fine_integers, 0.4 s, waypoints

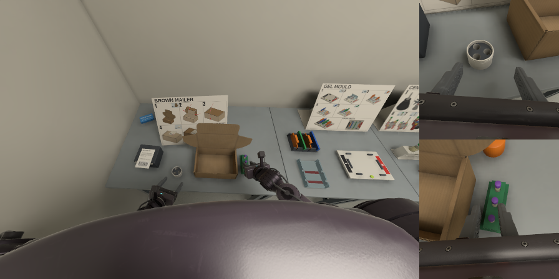R 385 -233 94, 64 8 -77, 13 -99 0, 26. L 330 165 65, 77 -32 -55, -39 -92 0, 80. Base. Camera 121 -5 792, 53 -4 -85, -8 -100 0
38463,-23306,9402,-29058,-1955,-10564,2599,33038,16550,6494,25645,-5142,13724,7952,0,0,0

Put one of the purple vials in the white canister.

38513,-23370,9392,-29051,-1953,-10550,2599,32961,16638,4456,25884,-1734,16495,7952,12,-53,1
